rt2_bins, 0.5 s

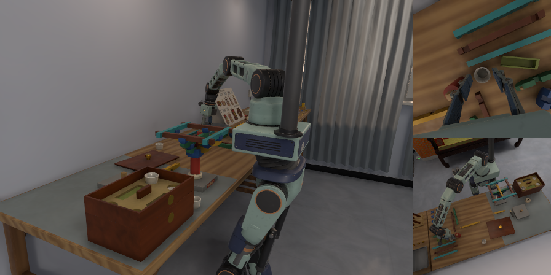R 537 -500 847, 14 -2 -99, -12 -99 0, 59. Base. Camera -245 1054 1273, 43 -87 -25, -89 -45 3

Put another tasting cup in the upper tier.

0 128 128 125 128 128 128 220 128 128 128
